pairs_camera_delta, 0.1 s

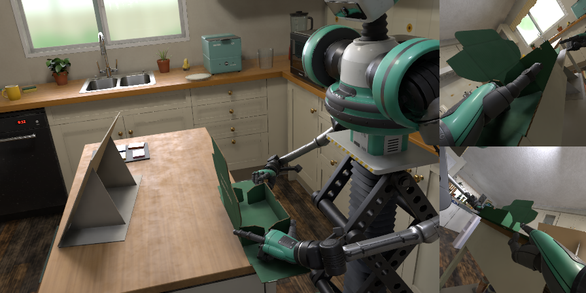R 161 184 1391, -25 85 -47, -38 -53 -76, 0, tips 38 83 86, 27 144 97, 5 40 64, -10 38 59, -21 38 54. L 125 294 1021, -34 63 70, 69 67 -26, 0, tips 113 -57 56, 21 -43 63, 5 -46 60, -21 -145 98, -24 -37 54. Base. Camera 1516, -8 -92 -39

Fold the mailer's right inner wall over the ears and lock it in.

R: position x=+2 y=+7 z=-1 rotation rx=-1.6 ry=+1.8 rz=+1.2 thumb thumb_x=+0 thumb_y=+0 thumb_z=+0 index index_x=+0 index_y=+2 index_z=-3 middle middle_x=+0 middle_y=+0 middle_z=+0 ring ring_x=+0 ring_y=-1 ring_z=+1 little little_x=+1 little_y=+0 little_z=+0 | L: position x=+2 y=+9 z=+5 rotation rx=-0.1 ry=+0.2 rz=+0.1 thumb thumb_x=-3 thumb_y=-3 thumb_z=+2 index index_x=-1 index_y=+2 index_z=+1 middle middle_x=+0 middle_y=+2 middle_z=+1 ring ring_x=+5 ring_y=+0 ring_z=+1 little little_x=+0 little_y=-1 little_z=+1
